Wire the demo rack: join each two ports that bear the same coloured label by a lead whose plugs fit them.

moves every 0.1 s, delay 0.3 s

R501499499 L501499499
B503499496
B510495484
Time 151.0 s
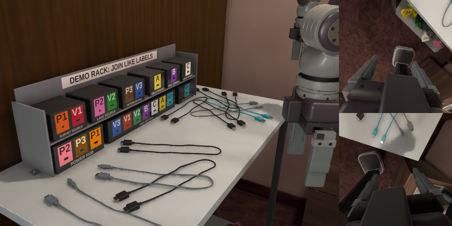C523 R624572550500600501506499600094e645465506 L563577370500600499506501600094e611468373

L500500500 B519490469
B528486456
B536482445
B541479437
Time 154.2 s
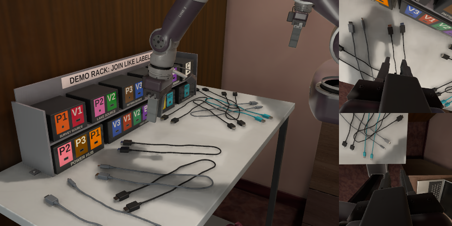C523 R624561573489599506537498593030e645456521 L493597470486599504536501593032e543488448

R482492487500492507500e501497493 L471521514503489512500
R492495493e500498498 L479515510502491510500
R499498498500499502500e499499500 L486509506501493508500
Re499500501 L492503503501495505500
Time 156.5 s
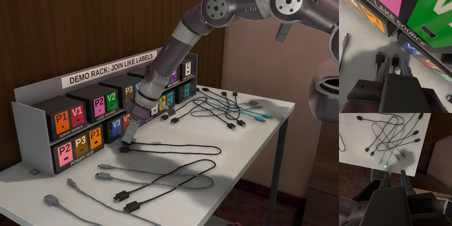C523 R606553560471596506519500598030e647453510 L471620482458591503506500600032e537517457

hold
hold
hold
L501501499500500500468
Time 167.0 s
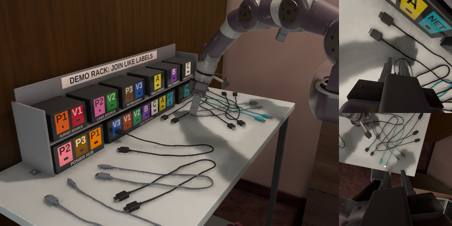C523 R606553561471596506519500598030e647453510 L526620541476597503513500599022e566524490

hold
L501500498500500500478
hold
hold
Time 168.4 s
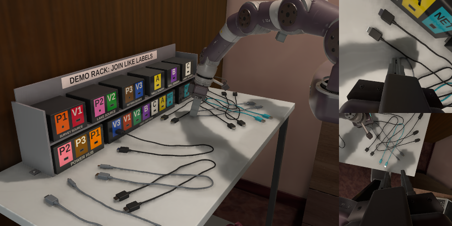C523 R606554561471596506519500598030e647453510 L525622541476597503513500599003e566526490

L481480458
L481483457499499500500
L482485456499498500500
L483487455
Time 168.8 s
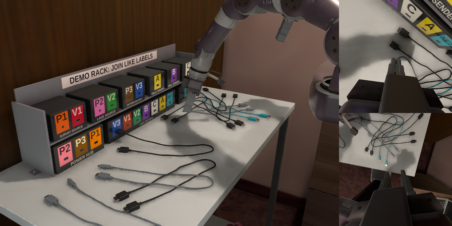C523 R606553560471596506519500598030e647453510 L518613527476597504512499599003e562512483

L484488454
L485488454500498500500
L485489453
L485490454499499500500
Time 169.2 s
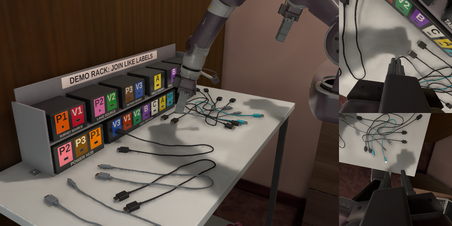C523 R606553561471596505519500598030e647453510 L511607508476597503511499599003e557500473

L485490454499499500500
L485489454499498500500
L485490455
L484493455
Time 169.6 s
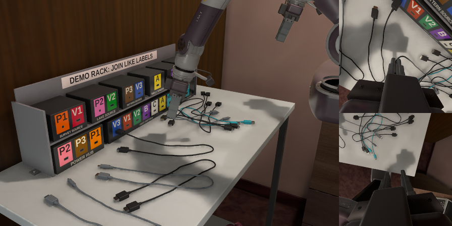C523 R606553560471596506519500598030e647453510 L505603490476597503509499600003e552492462

L483497455499499501500
L483503455499498501500
L482508456
L482515459500499500500
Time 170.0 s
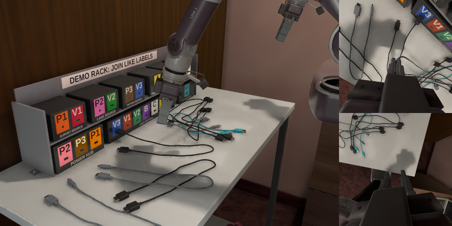C523 R606553560471596506519500598030e647453510 L498599468476597503508499600003e548487450

L482521462
L482526464500498501500
L483527466
L485526471
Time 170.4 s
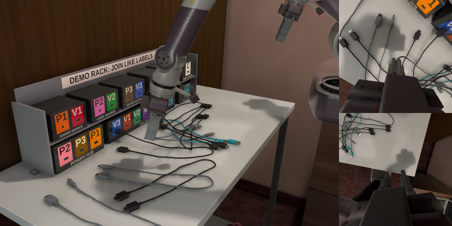C523 R606553560471596506519500598030e647453510 L491603451476597502506499600003e541489439

L488523477499499500500
L493519486
L497514493500499501500
L499506497
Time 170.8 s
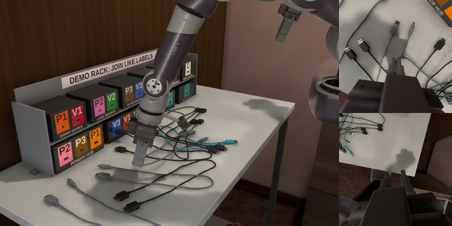C523 R606553560471596506519500598030e647453510 L483617435476597502504499600003e533500430

hold
L501499500
hold
hold
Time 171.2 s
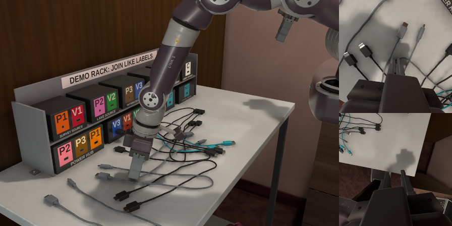C523 R606553560471596506519500598030e647453510 L481622432476597501503499600003e531506428

hold
L501499501
hold
hold
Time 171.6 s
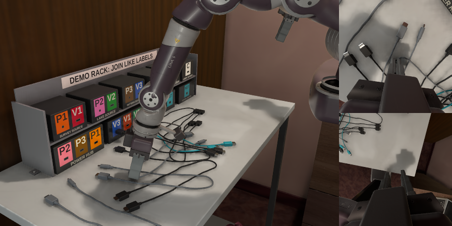C523 R606553560471596506519500598030e647453510 L481622432476597501503499600003e530506428

L501499500
hold
hold
hold
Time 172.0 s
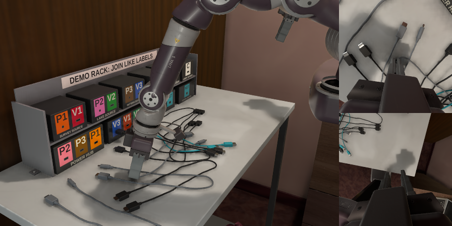C523 R606553560471596506519500598030e647453510 L481622432476597501503500600003e531506428

hold
hold
hold
R492506500500500500492
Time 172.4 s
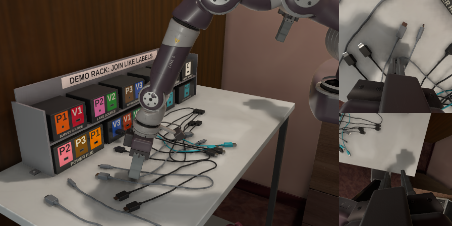C523 R606553560471596506519500598030e647453510 L481622432476597501503500600003e531506428

R481515500
R467525501500501500500
R456533501500502500500
R452537501500503500500
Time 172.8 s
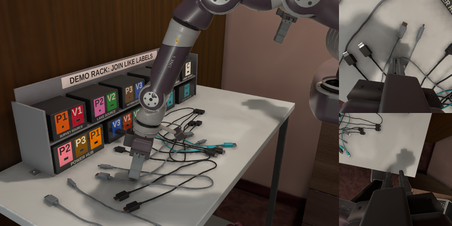C523 R603555560471596506518500598022e646453511 L482622432476597501503499600003e531506428

R451537501500503500500
R451536500500503500500
R451536500500504500500
R450537500500504500500
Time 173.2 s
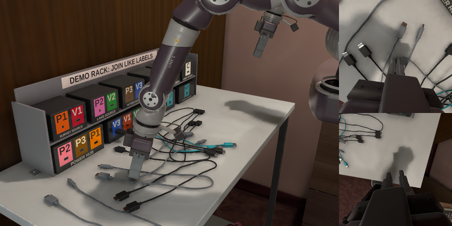C523 R586568561473596506521500598022e631459524 L481622433476597501503500600003e531506428

R450537500500503501500
R450536501500503501500
R450536501500504500500
R449537501501504500500
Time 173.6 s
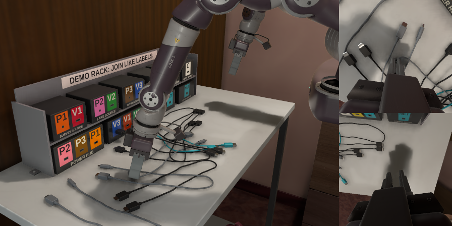C523 R561588561475597507527500596022e610473533 L481622432476597501503500600003e531506428

R450536500501504501500
R456531500500504501500
R464525500500503501500
R474517500500502501500
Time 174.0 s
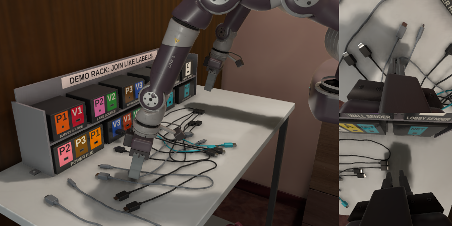C523 R539604561477597508532500595022e592491535 L481622432476597501503500600003e531506428

R484511501500502501500
R491505501
R497501500
R500500500
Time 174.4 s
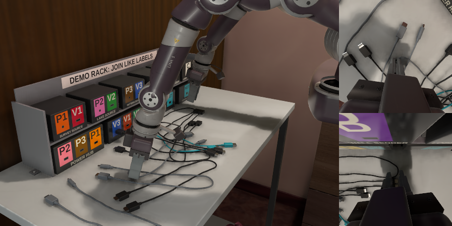C523 R524614561478597509536500593022e583508534 L481622432476597501503499600003e531506428

R501499500500501500500
R501499500
hold
hold
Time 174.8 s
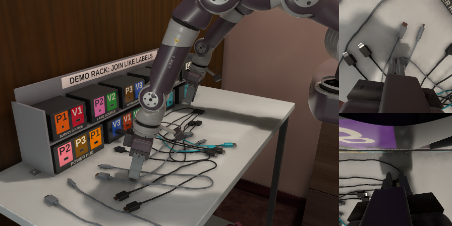C523 R523616561477597509536500593022e582512534 L481622432476597501503499600003e531506428

hold
R502499501
hold
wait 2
R502506508
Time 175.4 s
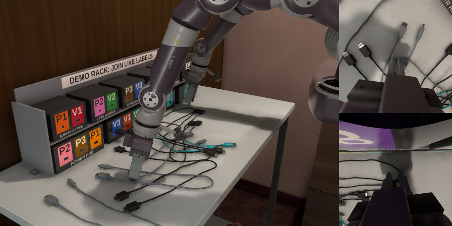C523 R523616561478597509537500593022e581512534 L481622432476597501503499600003e531506428

R503513515
R503514511
R502512504
R501509500
R501507499
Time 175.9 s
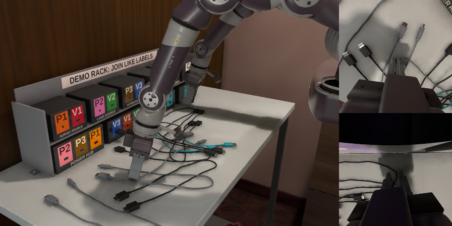C523 R523618563478597509537500593022e582515536 L481622432476597501503499600003e531506428

hold
R502502500500499500478
hold
R501502499500500500500
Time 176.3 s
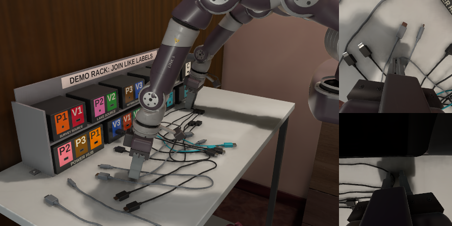C523 R523623565478597509537500593022e581519537 L481622432476597501503499600003e531506428

hold
hold
hold
R503497502
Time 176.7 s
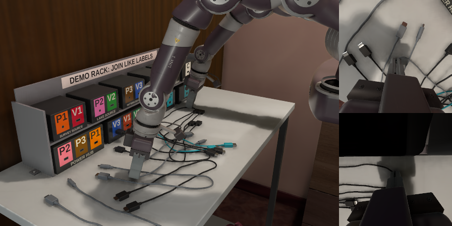C523 R523623566478597509536499593003e581520537 L481622433476597501503500600003e531506428

R506491507
R514483523500504500500
R523480538500507500500
R530482544500510500500
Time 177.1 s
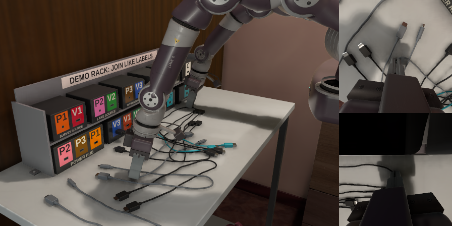C523 R523623566478597509536500593003e581519537 L481622432476597501503499600003e531506428

R533486544500512500500
R536489543500513500500
R540492540500514499500
R543494536501514499500
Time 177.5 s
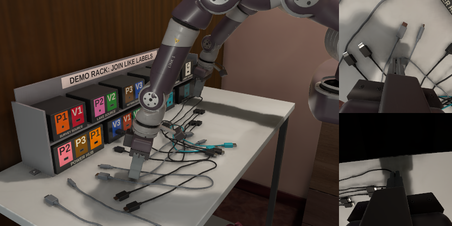C523 R534615583478597512548500588003e587513545 L481622432476597501503499600003e531506428

R546496532501513500500
R549498526500513500500
R552500518500514499500
R554501507501514499500
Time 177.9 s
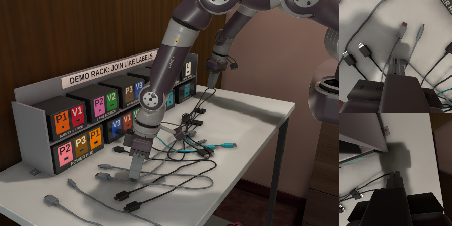C523 R549612598481597515563500578003e596509554 L481622433476597501503499600003e531506428

R554503495501513499500
R553505484500513499500
R551506477500513499500
R547506476500512499500
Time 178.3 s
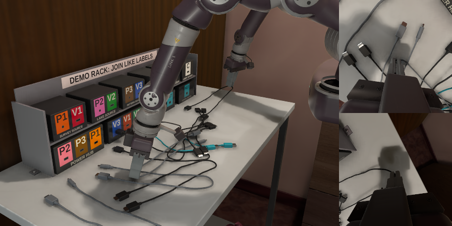C523 R574613607485597520579500561003e607503560 L481622433476597501503500600003e531506428

R544506477500512500500
R537506480500510500500
R530504483499508499500
R526503485499507499500
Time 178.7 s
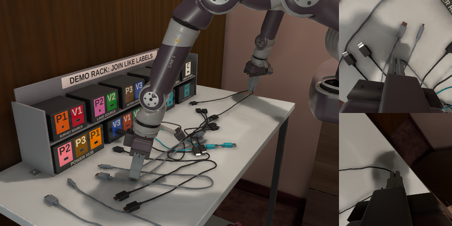C523 R596615598489597522589500545003e616497560 L481622433476597501503499600003e531506428

R524504486500507499500 L500500500500500500521
R526506486500508500500
R529508484500511500500 L501499499
R524509487500511499500
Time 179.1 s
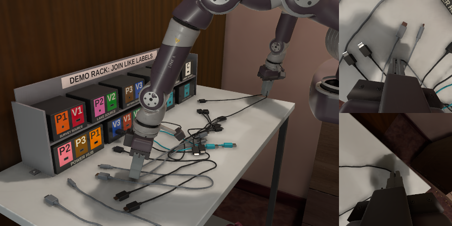C523 R609618591492597523594500533003e625498553 L481622433476597501503499600003e531506428

R516510491500509499500
R508507495500506499500
hold
hold
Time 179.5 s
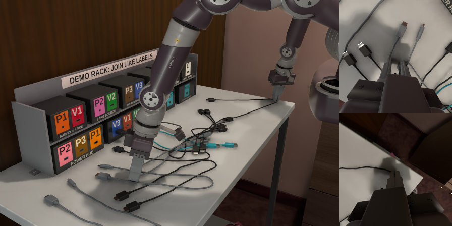C523 R619621585496597524598500518003e633502545 L482622432476597501503499600024e531506428

R501500500
hold
hold
R501499499
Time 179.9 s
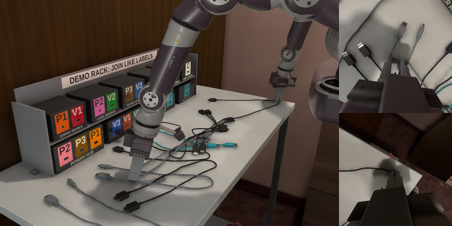C523 R620623585497597524599499515003e634505542 L481622433476597501503500600024e530506428

R501499499500500501521
hold
hold
hold
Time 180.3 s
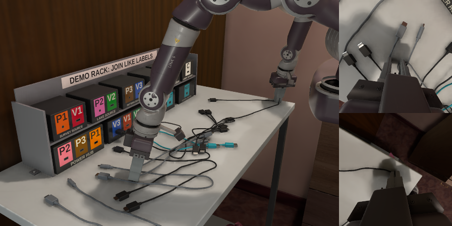C523 R620623585497597524599499515003e634505542 L481622433476597501503499600024e531506428

L501498500500500500506
R500493499 L502491500
R499483499e498483501 L503481499e503494500
R493475494499494500500 L515471499500502500500
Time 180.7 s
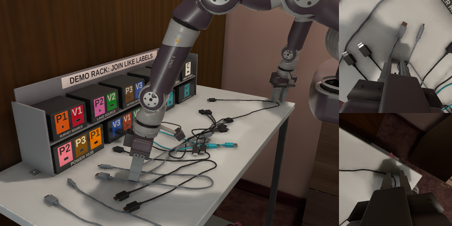C523 R620623585496597524599500515024e634504543 L482622433476597501503500600024e530506428

R485471487497487499508 L531463499500505501500
R482477484496484499500 L539459500500508501500
R482488484496483499500 L539456501500510500500
R482495485496483499500 L537454501500511500500
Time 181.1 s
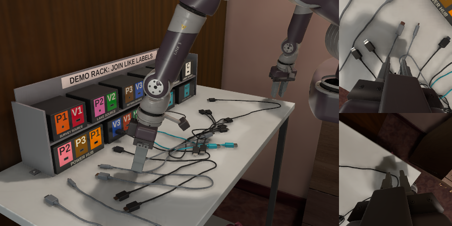C523 R618615583495597523598500521025e633497543 L486613433475597502505500600030e534499428

R482496486497484500500 L534452501500511500500
R477497481497480500500 L533451501501511500500
R470497474497473499500 L533451500501511500500
R466498470497469499500 L533451500501511500500
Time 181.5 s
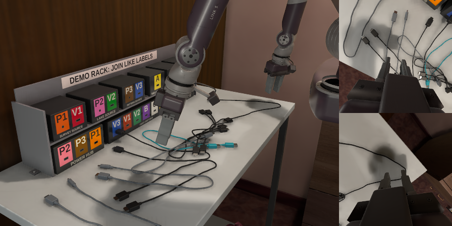C523 R609609576492598516589500545032e626487547 L502593433474596505520500598030e549479426

R464500468498468500500 L532451500501511500500
R465501468500469502500 L530455500500511500500
R466500468501469504500 L526460500500511500500
R466499468501469506500 L521469500501510500500
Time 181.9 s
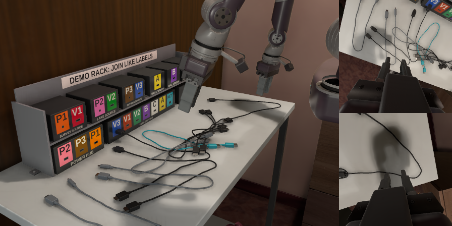C523 R596608565489599508564501577032e614483549 L516571434473596510536500593030e572463424

R466500469501469507500 L515478500501508500500
R466502469500469509500 L508487500500505499500
R467505469499470511500 L503495500500502499500
R470508472498470512500
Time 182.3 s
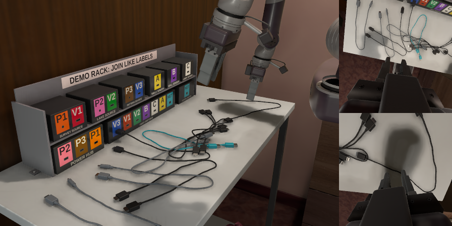C523 R580608551481598503521501598032e604484541 L527556434474595515550500587030e592455421

R473510474496471513500
R480509480495475512500
R487507486496480509500
R493504492497488506500
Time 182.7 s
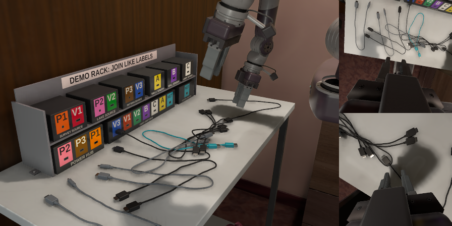C523 R566611538467594489475502597032e597488537 L528554434475596516552500585030e596455421

R498501497499495503500
hold
hold
hold
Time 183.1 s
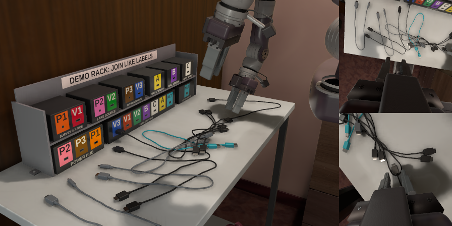C523 R561614532462589476452503587032e594494540 L528554434475596516552500585030e596455421

hold
R500500499
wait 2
R499500498501495500495
R496500496502490499500
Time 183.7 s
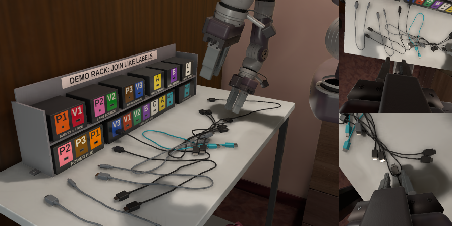C523 R561614532462589475451503587032e594495540 L528554434475596516552500585030e596455421

R494501495503489499500
R494502496503490499500
R497507497502494500500
R500511499
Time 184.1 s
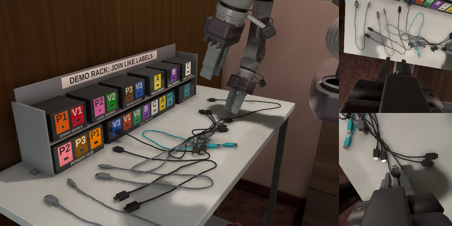C523 R559615531465590474443501582027e593495539 L528554434475596516552500585030e596455421

R502512500500500500500
R501510500
R501507500
R501505500
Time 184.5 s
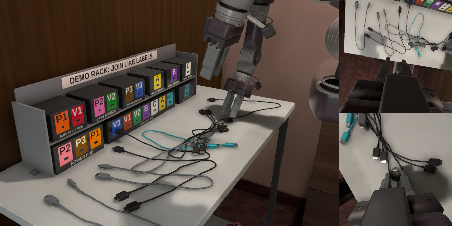C523 R558619530467591473437500577027e590498538 L528554434475596516552500585030e596455421

hold
R501501499
R501502499500500500490
R501501499500500500490
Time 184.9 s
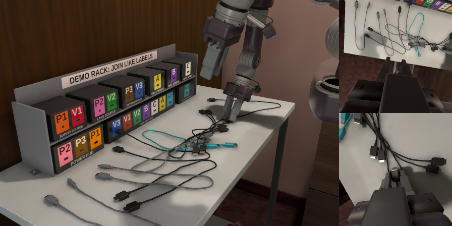C523 R558622530467591473437500577027e589502539 L528554434475596516552500585030e596455421

R501501499500500500490
R501501499500500500490
R501501499500500500490
R501501499500500500490
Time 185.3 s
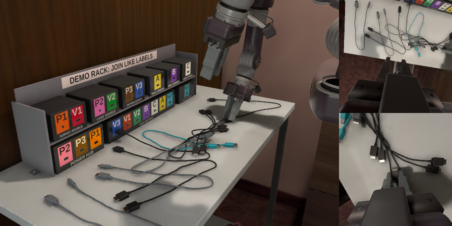C523 R558622530467591473437500577020e589502539 L528554434475596516552500585030e596455421

hold
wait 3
R501493500502502500500
R499483503504505499500
R493472516509512499500
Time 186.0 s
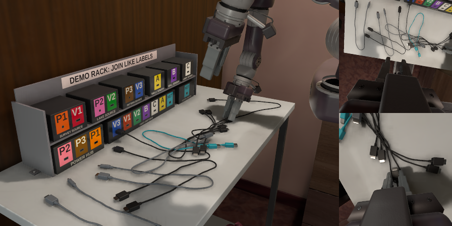C523 R558622530467591474437499578019e589502539 L528554434475596516552500585030e596455421

R488464531513520500500
R485463542512524501500
R482467548510526502500
R480469551508528502500
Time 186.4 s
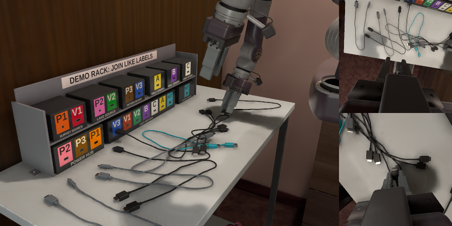C523 R555613536465593488448492585019e591494535 L528554434475596516552500585030e596455421

R480468552506529503500
R479468552503529505500
R478471551500529507500
R475481548496528507500
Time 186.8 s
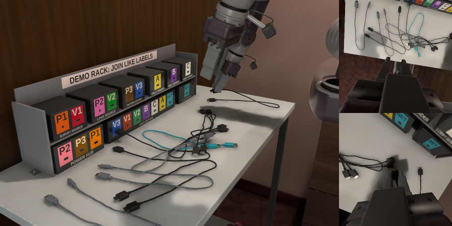C523 R548600554462592512481480596019e597485532 L528554434475596516552500585030e596455421

R474491541492526507500
R479500529489523507500
R486504517487520506500
R492502508491512504500
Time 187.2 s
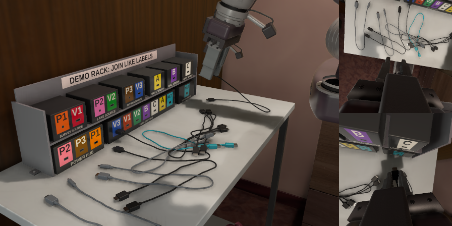C523 R537589577464589527530483594019e596484536 L528554434475596516552500585030e596455421

R497500503497504502500
hold
R501499500500501501500
hold
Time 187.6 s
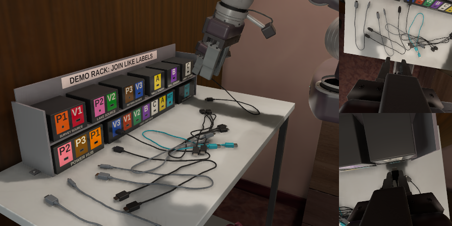C523 R531591584464591522552499586019e594491541 L528554434475596516552500585030e596455421

R501500499500500500500
hold
hold
hold
